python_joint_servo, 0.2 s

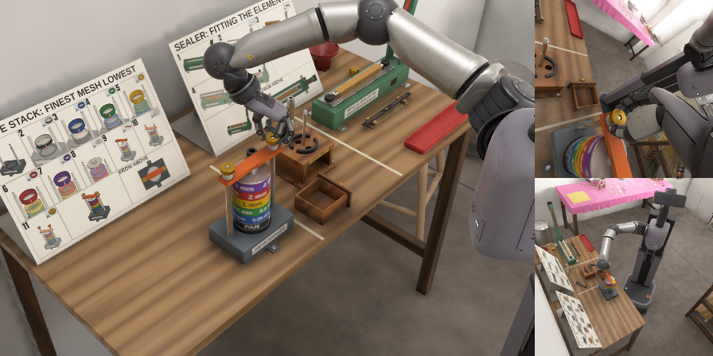R joints 116 36 39 64 136 106 16, 477 -283 235, 1 0 -100, -100 8 -1, 23, tips 13 22 104, 20 57 105, 5 57 105, -8 36 47. Torso joints 818. Base. Camera 395 791 1054, 6 -75 -65, -100 -9 1
arm.servo_j([2.020, 0.631, 0.675, 1.111, 2.370, 1.849, 0.275])
arm.gripper.move(0.023)
arm.move_thumb(0.013, 0.022, 0.104)
arm.move_index(0.020, 0.057, 0.105)
arm.move_middle(0.005, 0.057, 0.105)
arm.move_ring(-0.008, 0.036, 0.047)
torso.move(0.818)
base.move(0.000, 0.000, 0.000)

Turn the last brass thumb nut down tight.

arm.servo_j([2.036, 0.748, 0.662, 1.095, 2.611, 1.715, 0.768])
arm.gripper.move(0.008)
arm.move_thumb(0.015, 0.034, 0.101)
arm.move_index(0.019, 0.052, 0.104)
arm.move_middle(0.005, 0.051, 0.103)
